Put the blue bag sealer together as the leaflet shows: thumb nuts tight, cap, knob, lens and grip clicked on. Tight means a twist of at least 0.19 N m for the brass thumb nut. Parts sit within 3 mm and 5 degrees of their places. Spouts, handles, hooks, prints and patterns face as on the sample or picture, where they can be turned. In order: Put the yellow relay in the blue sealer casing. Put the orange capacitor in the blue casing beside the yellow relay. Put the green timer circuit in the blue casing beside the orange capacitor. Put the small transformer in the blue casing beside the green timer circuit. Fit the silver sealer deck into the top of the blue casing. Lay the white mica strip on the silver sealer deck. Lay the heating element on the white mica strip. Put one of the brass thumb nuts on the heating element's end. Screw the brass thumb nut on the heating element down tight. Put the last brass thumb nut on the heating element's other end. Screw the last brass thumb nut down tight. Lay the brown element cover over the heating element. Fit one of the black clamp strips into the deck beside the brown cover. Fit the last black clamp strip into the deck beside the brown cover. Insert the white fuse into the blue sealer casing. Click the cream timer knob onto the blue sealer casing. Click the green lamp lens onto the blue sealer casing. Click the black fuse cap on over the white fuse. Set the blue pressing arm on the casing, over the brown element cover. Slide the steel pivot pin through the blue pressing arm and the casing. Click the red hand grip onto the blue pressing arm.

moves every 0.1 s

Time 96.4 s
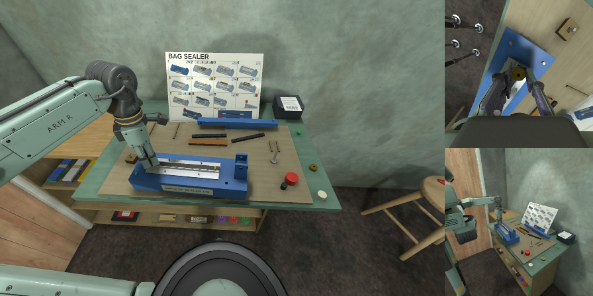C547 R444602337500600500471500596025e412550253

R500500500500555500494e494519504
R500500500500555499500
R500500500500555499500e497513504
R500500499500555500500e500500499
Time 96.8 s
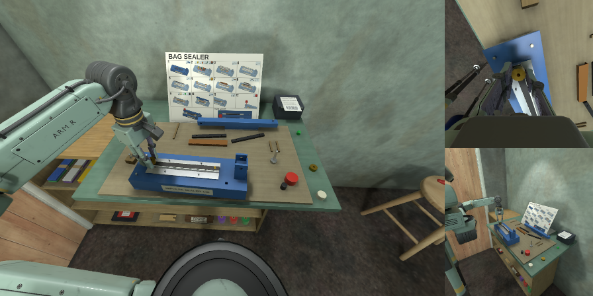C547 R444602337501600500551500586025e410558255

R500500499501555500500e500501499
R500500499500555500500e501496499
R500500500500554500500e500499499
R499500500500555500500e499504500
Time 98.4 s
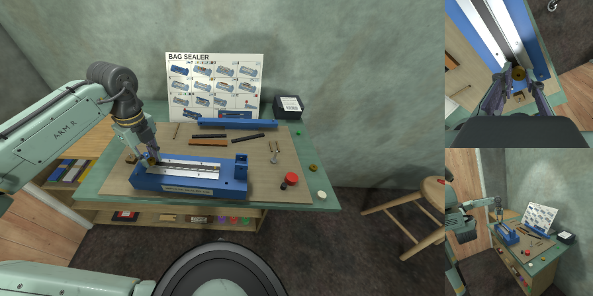C547 R444602337500600500435500424025e410558255

R500500501500556499500e501496499
R500500501501555500500e500499499
R500500501501554500500e498509502
R500500501500551499500
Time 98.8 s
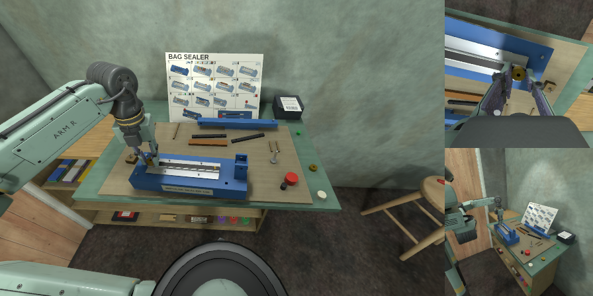C547 R443602337500600500400500496025e409559255

R501500501500533499500e498510503
R501500500501511500500
hold
hold
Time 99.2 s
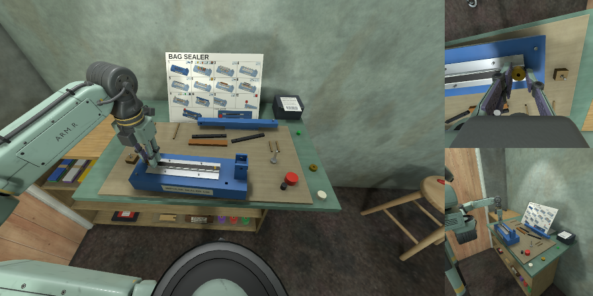C547 R444602337500600500403500526025e409561256

R501500500500488500510
R501500500500475500506
R500500500500461500500e503487497
R499500500500450500500
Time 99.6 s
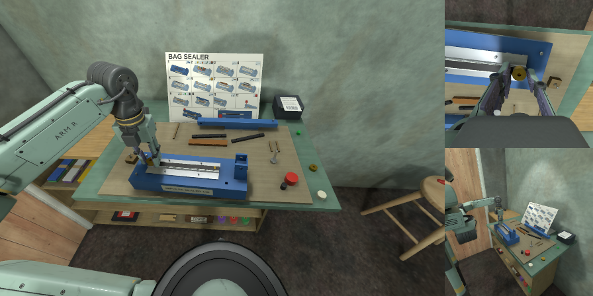C547 R444602337500600500400500491031e410558255

R500500500500446500500e504482495
R500500500500444500500e505480495
R500500500500445500500e506479495
R500500500500445500500e507479495
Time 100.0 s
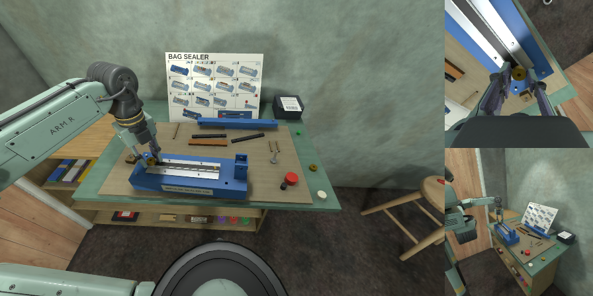C547 R444603337500600500438500422031e412550253

R500499500500444500500e504489498
R500500500500444500500e500499498
R500500500500445500500e499502499
R500500500500446500500e500500500
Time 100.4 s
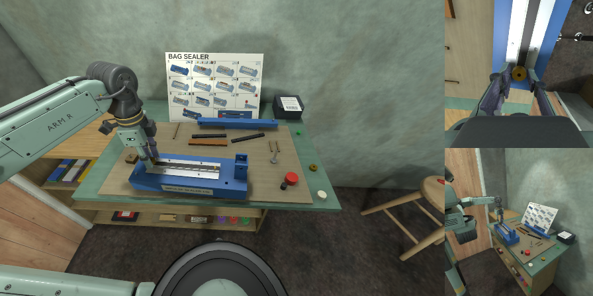C547 R444602337500600500517500401031e413547252

R500500500500445500500
R500500500500445500500e500500499
R500500500500444500500
R500500500500446500500e499503501
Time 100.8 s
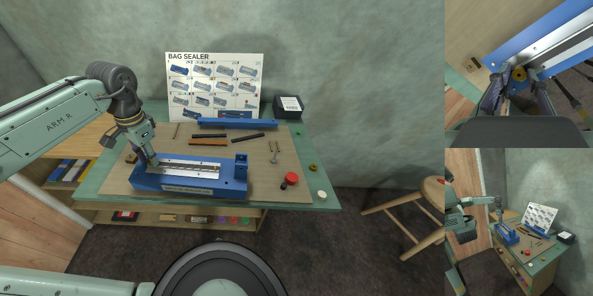C547 R444602337500600500584500445031e413546252

R500500500500444500500e499502500
R500500500500444500500e498505500
R500500500500445500500
R500500500500446500500e500500500
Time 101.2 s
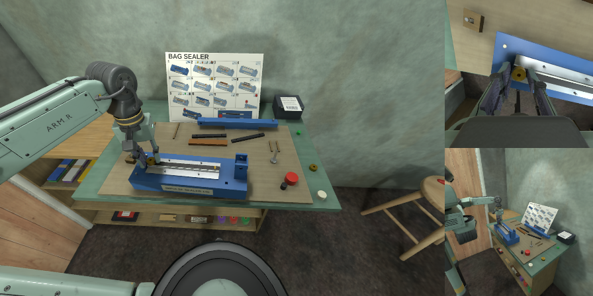C547 R444602337500600500597499526031e413547252

R500500499500446500500
R500500500500445500500e499503501
R500500500500445500500
R500500501500446500500e498505501
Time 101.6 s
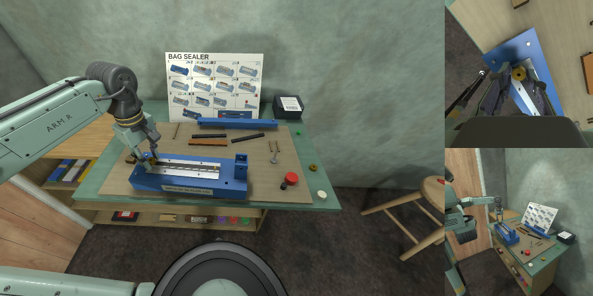C547 R444602337500600500547499588031e413547252

R500500500500445500500
R500500500500445500500e499503501
R500500499500444500500
R500500500500446500500
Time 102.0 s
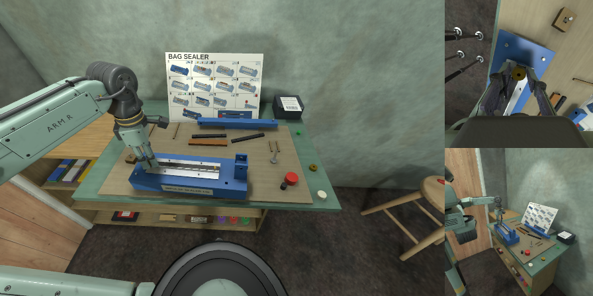C547 R444602337500600500467500594031e413547252

R500500500500456500500
R500500500500473500490
R500500500500506500500
R500500500500538499500e494515502
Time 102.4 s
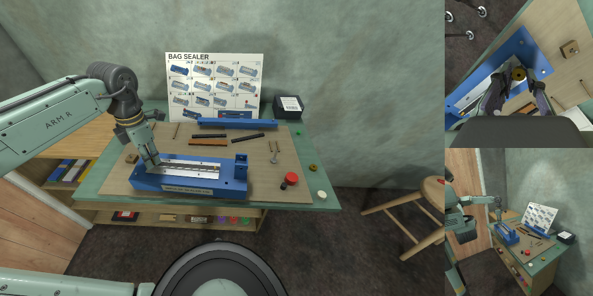C547 R443602337500600500437500577026e414545252

R501500500500552499500
R501500500500556500500e493520504
R501500500500556500494
R501500500500556500500e495519506
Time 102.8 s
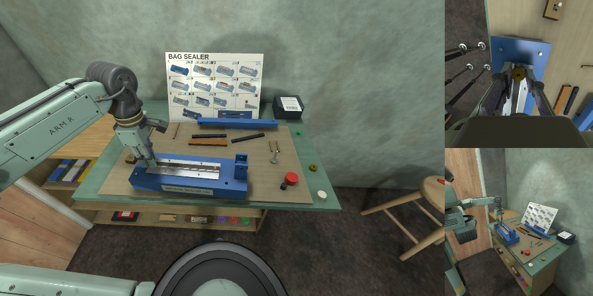C547 R444602337500600500511500599025e411553254

R500500499500555500500
R500500499500556500500e498508501
R500500499500556500500e500500499
R500500499500554499500e499505501
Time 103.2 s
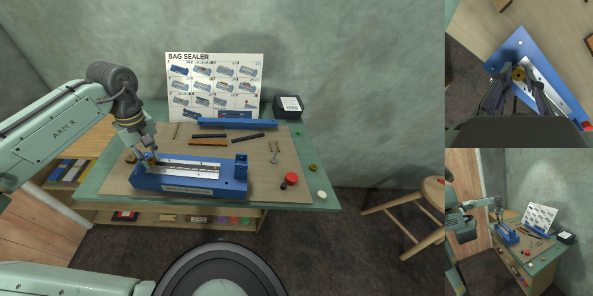C547 R444602337500600500582500558025e410557255

R500500499500554499500e500500499
R500500499500555500500e500499499
R499500499500555500500e500499498
R499500500500555500500e500499499
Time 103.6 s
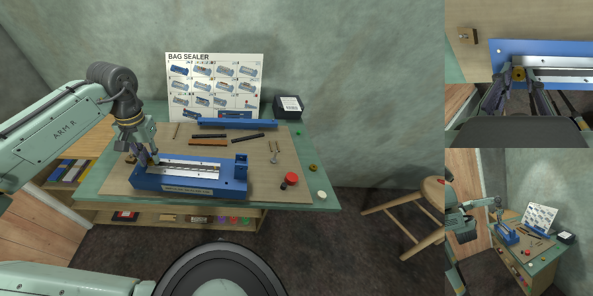C547 R444602337500600500598500480025e410557255

R499500500500555500500e499505501
R499500500500554500500e500499499
R499500500500554500500e500499499
R499500500500556500500e500498498
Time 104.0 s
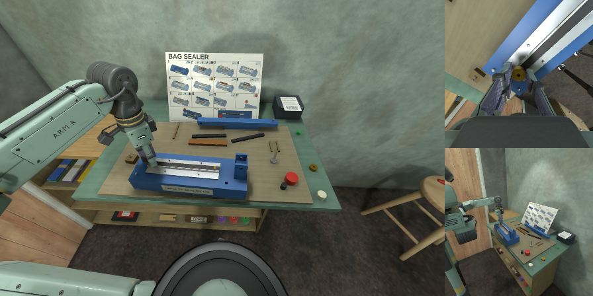C547 R444603337500600500551500414025e410558255

R499500500500555500500e501497500
R499500501500554500500e499504501
R499500501500554500500e500499500
R499500501500552500500e500499500
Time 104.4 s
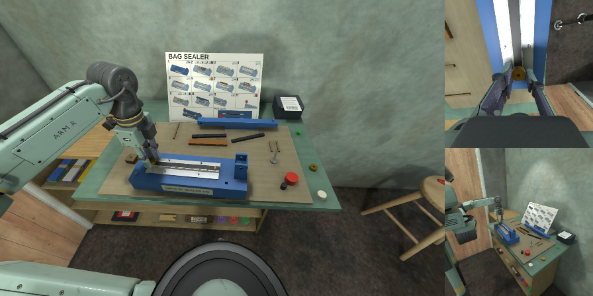C547 R444603337500600500471500404025e410558255

R499500501500540500500
R500500501500526500500e499505502
R500500501500520500500e501495499
R500500501500519500500e503487497
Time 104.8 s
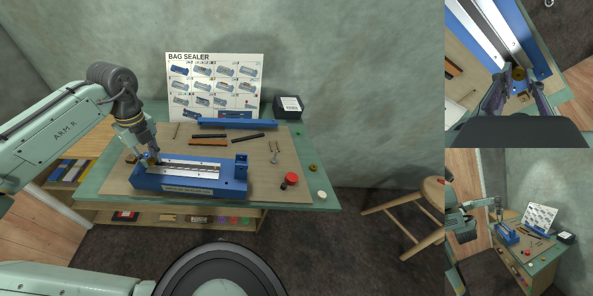C547 R444603337500600500431500427025e410558255

R500500501500519500500
R500500501500518500500
R500500501500518500500e499504502
R500500501500519500500
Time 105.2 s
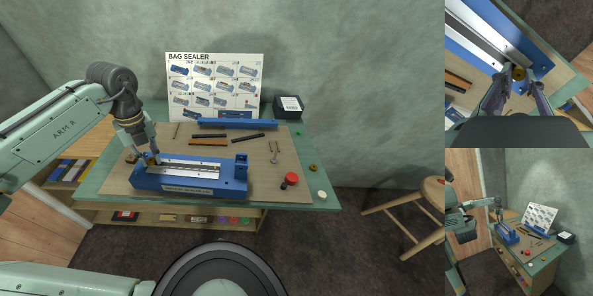C547 R444603337500600500414500449025e410558255

R500500501500519500500
R500500501500518500500e499505501
R500500501500518500500
R500500501500518500500
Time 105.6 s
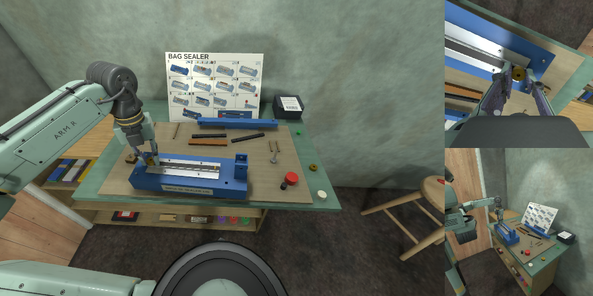C547 R443602337500600500403500474025e409560256

R501500501501519500500
R501500501501519500500e499505501
R501500501500519500500
R501500501500518499500
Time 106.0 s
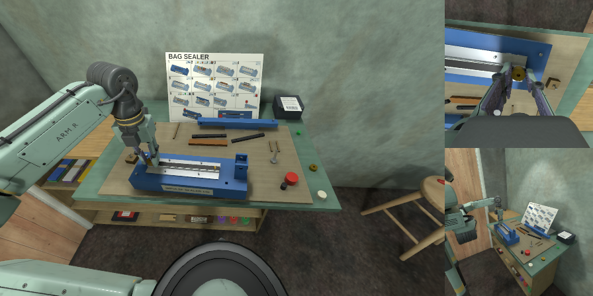C547 R444603337500600500400500502025e409562256

R501500501500519499500e499504500
R501500501500518500500
R501500501500511500500
hold
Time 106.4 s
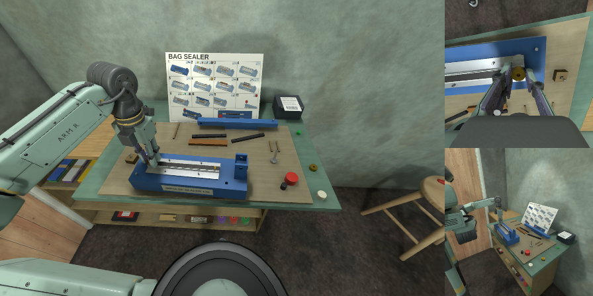C547 R443603337500600500403500524025e409564257

hold
R501500500500491500510
R501500500500479500506
R501500500500467500500e501490495
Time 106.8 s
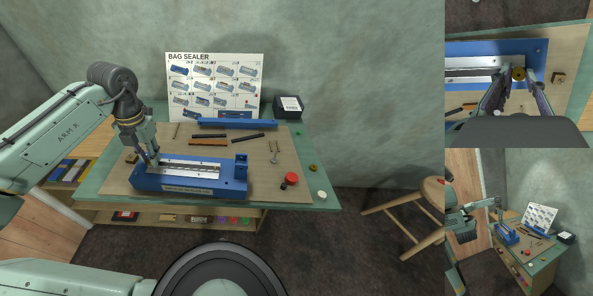C547 R444603337500600500401500511029e409563257

R500500500500457500500
R499500500500454500500e503485496
R500500501500456500500
R500499500500463500500e503487496
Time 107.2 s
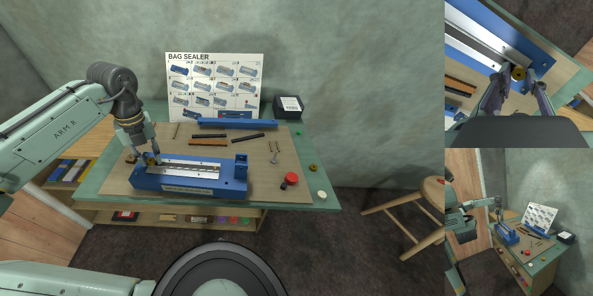C547 R444603337500600500414500448031e410558255

R500500500500475500487
R500500499500495500500
R500500500500514500500
R500500500501522500500e498508501
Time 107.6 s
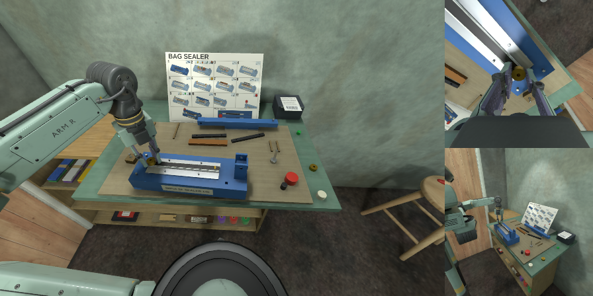C547 R444602337500600499421500439025e410557255

R500500501501524500500
R500500501500524500500e499505502
R500500501500522500490
R500500501500514500500
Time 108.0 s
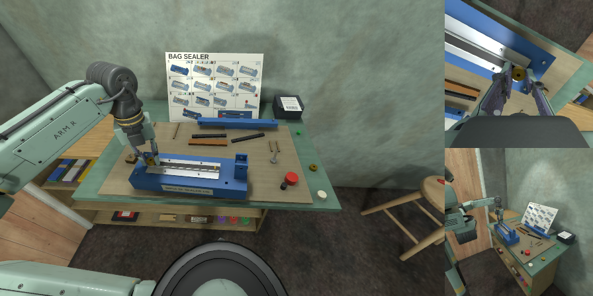C547 R444602337500600500405500468025e409559255

hold
R501500501500502500500
hold
hold
hold
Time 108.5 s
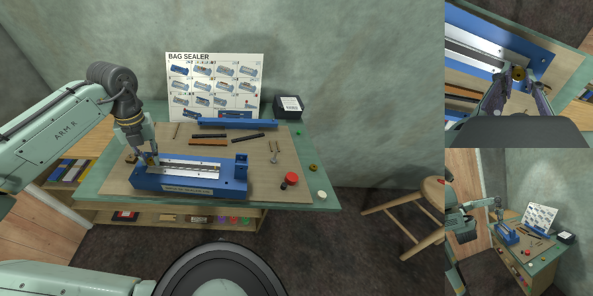C547 R444602337500600500404500473024e409560256

R500500501500509500500
R500500501500517500500
R501500501500520500500e499505502
R501500501501522500500
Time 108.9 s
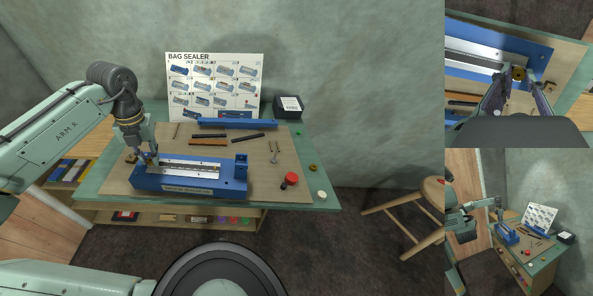C547 R443602337500600500400500490025e409561256

R501500500501523500500
R501500500500521499500e499506501
R501500500499514499500
hold
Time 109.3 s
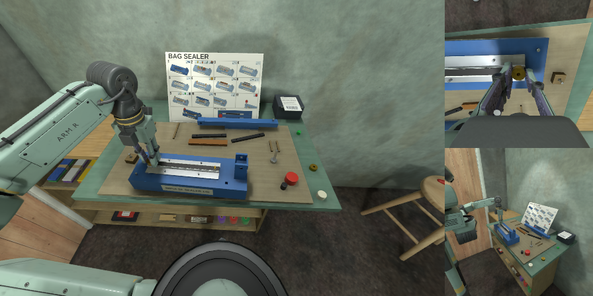C547 R444602337500600500401500517025e409563257

hold
R500500499500501500510
R500500499500501500508
hold
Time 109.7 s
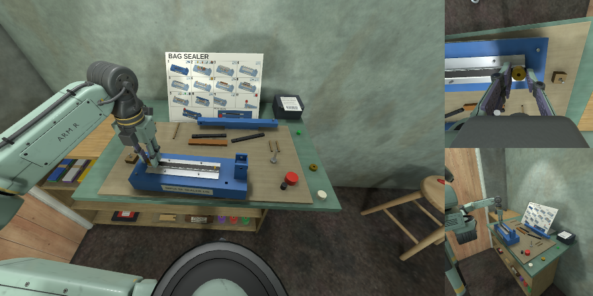C547 R444602337500600500402500518031e409563257

hold
R500498500
R501491500
R505483501500498500507e503482500
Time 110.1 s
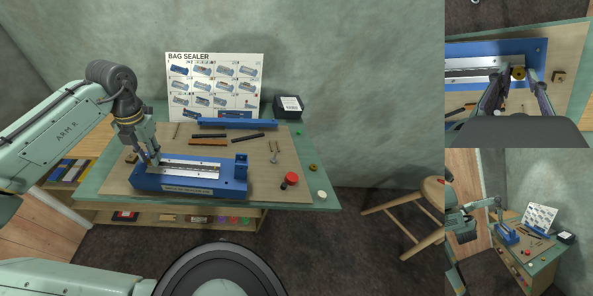C547 R444601337500600500402500518032e409563257

R519481502500491500500e506474505
R535483502500485500500e508474513
R549486504500480500500e509475519
R557488505500476500500e513472526
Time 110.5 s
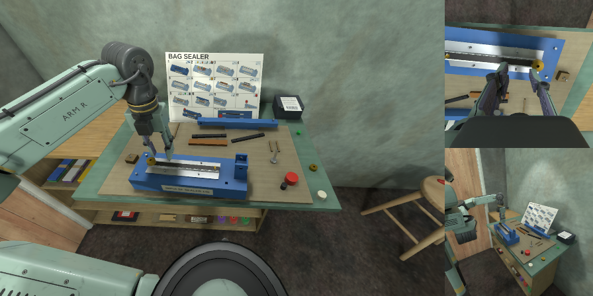C547 R457593338500600500400500498039e412552262

R560490504500474500500e516471529
R560490504500473500500e517479534
R560490505500474499500e518486539
R561490505500474499500e520493545
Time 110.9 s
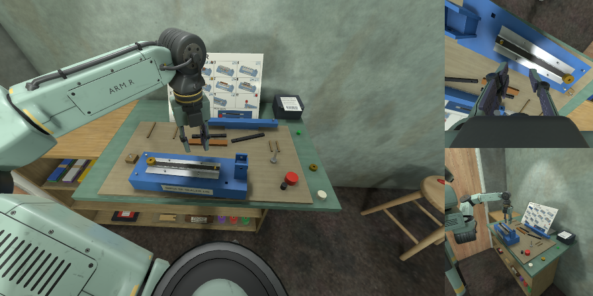C547 R484589339500600500408500460039e420541277

R559490505500474499500e522500549
R559491505500474499500e527497547
R559495505500474500500e531497546
R561500504501473500500e535504549
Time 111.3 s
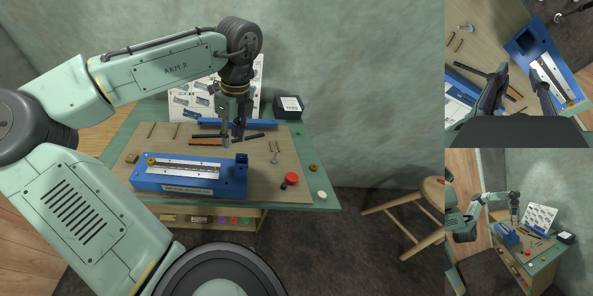C547 R510585341499600499431499428039e433540298

R559508504501474499500e536507545
R557516505500475499500e538508541
R556522505500476499500e540509538
R556526505501476499500e542514536
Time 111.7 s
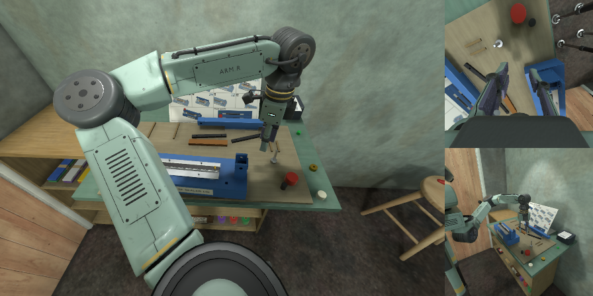C547 R536591342500600499462499407039e450543316

R555528504501476500500
R556529505500475499500e547513529
R555527505501475499500e547518527
R554528505501476499500e548515522
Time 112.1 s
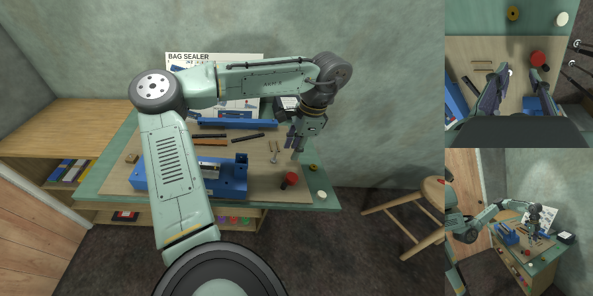C547 R560603344500600499498499400039e471549329

R553528504501477499500e549509516
R549526504501479499500e545508511
R537523504501483499500e535508507
R525521504500488499500e524509505
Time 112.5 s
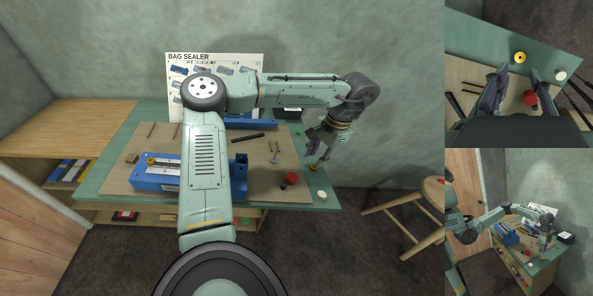C547 R580614345499600500528500404039e491552334

R512516503500494499500
R504511501
hold
hold
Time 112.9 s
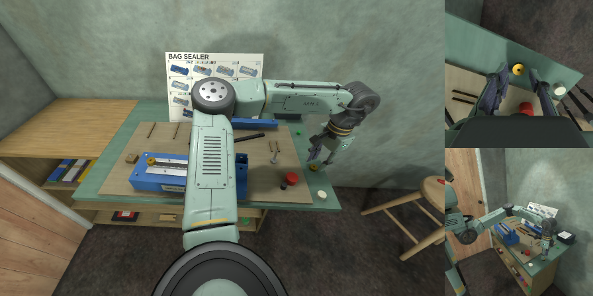C547 R584619345500600500533500406039e494555335

R500500501
hold
R500500500500499500500
hold
R499502500
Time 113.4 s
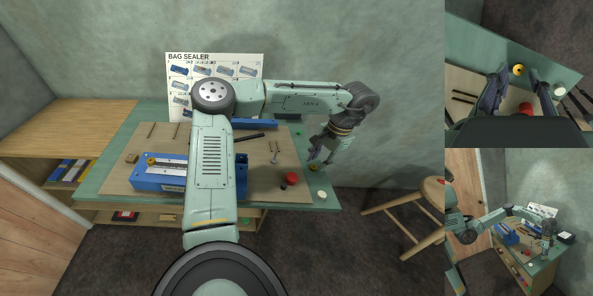C547 R584619345500600500534500406039e494555335

R499507500
R500510500
R500511500
R500509499
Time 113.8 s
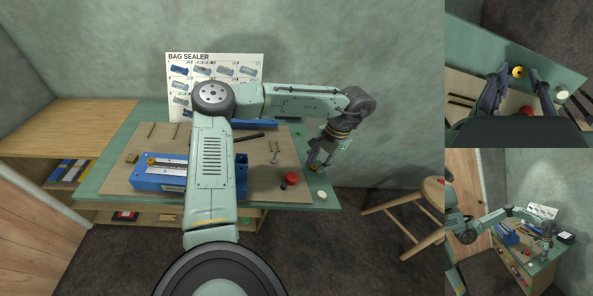C547 R584623345500600500534500406039e494557336

R499507499
R500504500
hold
hold
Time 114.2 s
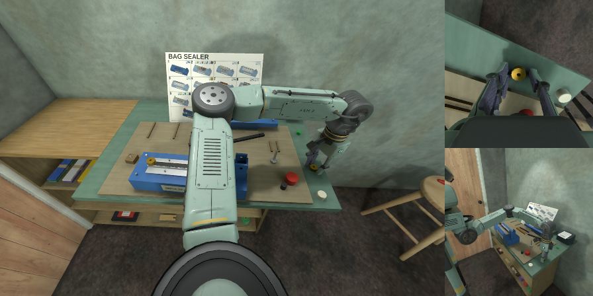C547 R584625345500600500534500406039e494558336

R500499500500500500482
hold
hold
hold
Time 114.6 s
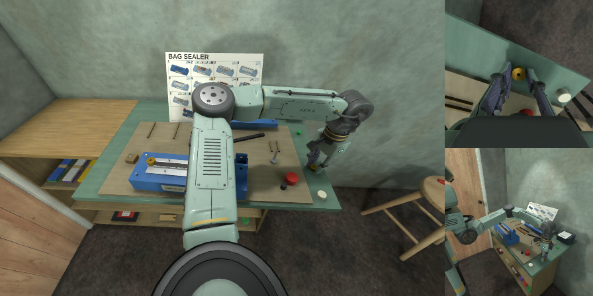C547 R584625345500600500534500406025e494558336

hold
hold
R500500500501500500495
hold
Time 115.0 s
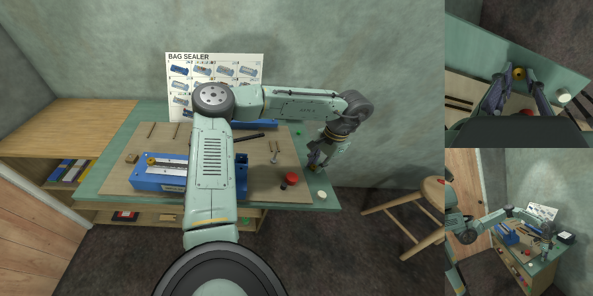C547 R584625345500600500534500406025e494558336

hold
hold
hold
R498492500500499500500e499493498
R495483500500496500500e496488497
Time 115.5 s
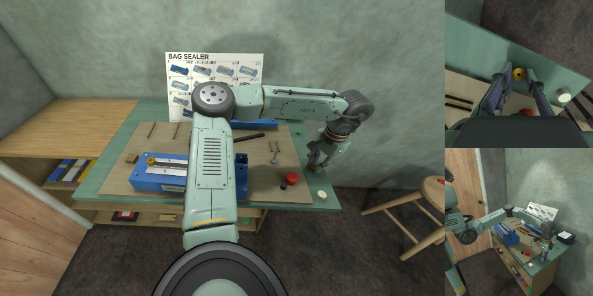C547 R584624345500600500534500406025e494557335

R486477497500488500500e487484495
R476477495499478500500e479483493
R468478494499471500500e469483490
R464478494499467500500e466495492
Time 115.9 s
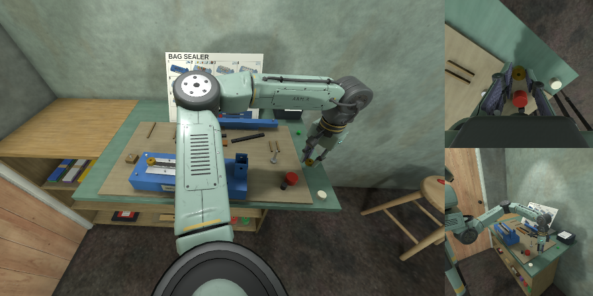C547 R574614343500600500560500420025e484550333

R462478494500465501500
R462479494500465501500e465496489
R463478493499465500500e466499488
R463478493499465500500
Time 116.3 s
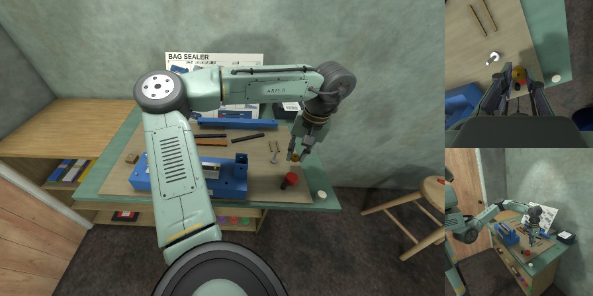C547 R558604341501600500592500462025e468548328

R463479494499466501500
R463478493500466501500e467496482
R462478493500465500500e468498481
R461478494499464500500e468490475
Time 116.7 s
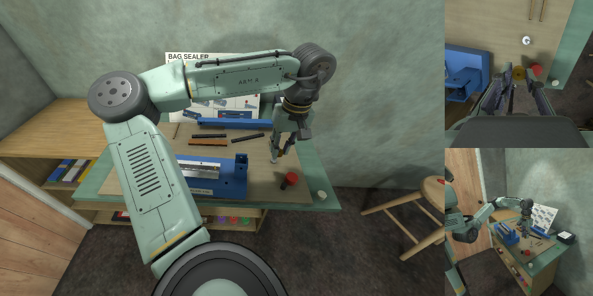C547 R541595338500600501599499513025e453545319

R463478494499466500500e472483470
R462478493499465501500e471492472
R463481493499465501500e474501477
R462485494500465500500
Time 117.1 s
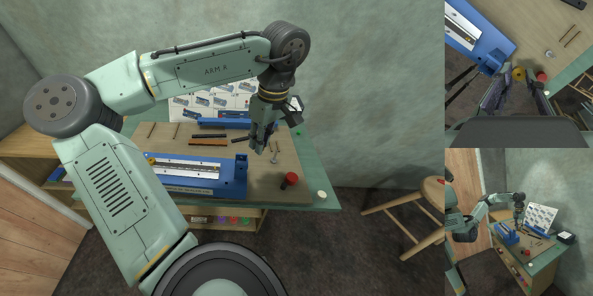C547 R525585336500600500579500561025e441542308

R462492494500465500500
R462499493499465501500
R462506494499464501500
R462511494500465500500
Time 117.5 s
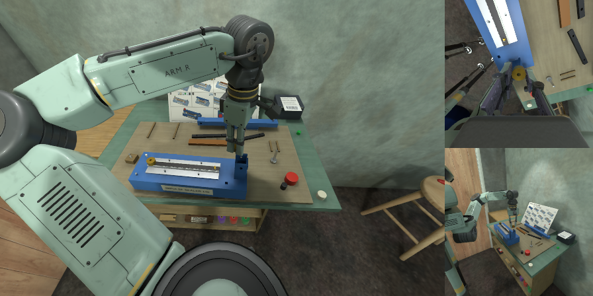C547 R508585333500600500536500593025e429539292

R464517494500468500500e480498462
R469522494500472500500
R479525496500480501500
R489525498500489501500
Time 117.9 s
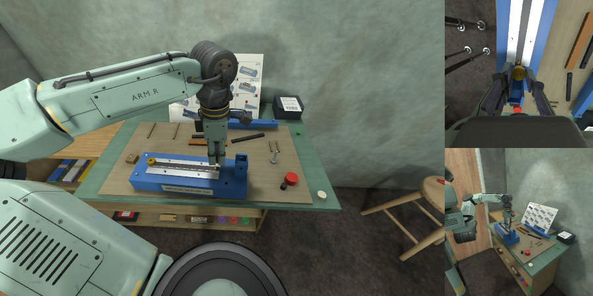C547 R495594331500600500496500600025e422540279

R496518500
R499511500500499500500
R500504500
R500501500
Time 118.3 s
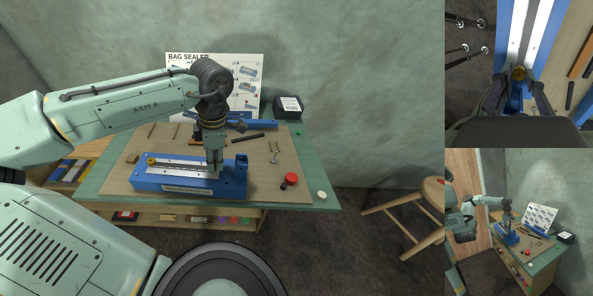C547 R494600331500600500491500600025e420542278

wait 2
R500500500
R500501500
R500505500
R500507500
